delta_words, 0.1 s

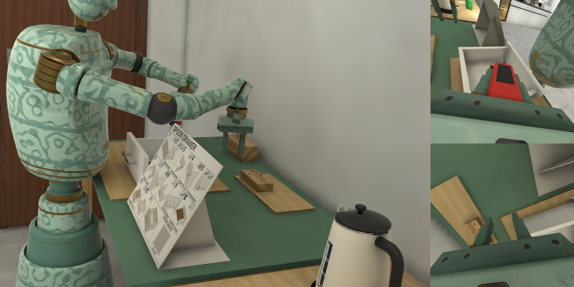R 89 474 1519, -3 100 -2, -98 -3 -19, 41. L -121 429 1817, -16 41 -90, -99 -7 14, 42. Base. Camera 644, 2 28 96, 100 -7 0

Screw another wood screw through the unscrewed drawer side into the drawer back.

R left 1 up 1 tipaway 0 L left 1 up 1 tipaway 0 close 10 B519476484
